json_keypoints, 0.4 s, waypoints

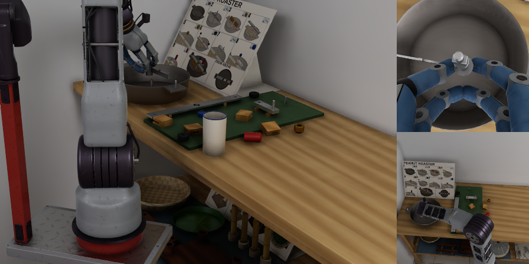R 842 93 104, 48 -20 -86, -41 -91 -2, 14, tips 18 -14 146, 18 16 146, -18 5 142, -18 -5 142. Camera -901 -531 656, 89 23 -38, 26 -97 2
{"arm": {"points": [784.1, 117.0, 206.2, 848.6, 109.0, 103.9, 834.4, 77.9, 103.1], "thumb": [17.8, -14.0, 146.4], "index": [18.4, 16.3, 146.2], "middle": [-18.4, 4.6, 142.3], "ring": [-18.4, -5.0, 142.2]}}

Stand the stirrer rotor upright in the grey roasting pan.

{"arm": {"points": [781.6, 118.5, 203.1, 844.8, 103.2, 101.7, 836.8, 84.5, 101.6], "thumb": [18.0, 15.0, 130.4], "index": [18.4, -23.7, 122.2], "middle": [-18.4, -22.4, 124.3], "ring": [-18.4, 22.0, 124.2]}}
